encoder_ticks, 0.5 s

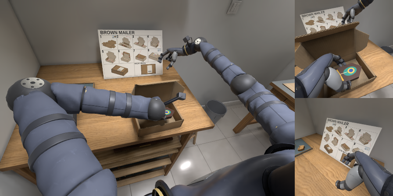R joints 80 21 -58 36 97 -62 -3, 757 -148 992, -14 54 -83, 96 29 3, 63, tips 15 8 124, 24 86 125, 6 85 125, -10 40 66, -21 39 60. L joints 96 29 -108 128 39 -64 125, 448 -30 928, 0 -45 -89, -100 -1 0, 51, tips 15 -14 124, 24 -79 125, 6 -80 125, -10 -43 56, -22 -42 51. Torso joints 653. Base. Camera 75 212 1437, 66 -28 -70, -28 -95 11
2957,2292,1388,2454,3156,1339,2015,63,15,8,124,24,86,125,6,85,125,-10,40,66,-21,39,60,3141,2380,819,3500,2489,1322,3475,51,15,-14,124,24,-79,125,6,-80,125,-10,-43,56,-22,-42,51,653,0,0,2048

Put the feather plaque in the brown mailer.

2956,2291,1388,2452,3157,1340,2012,63,15,8,124,24,86,125,6,85,125,-10,40,66,-21,39,60,3134,2359,824,3483,2487,1318,3478,36,16,-32,121,23,-69,124,6,-71,123,-10,-43,56,-22,-42,51,655,0,0,2048
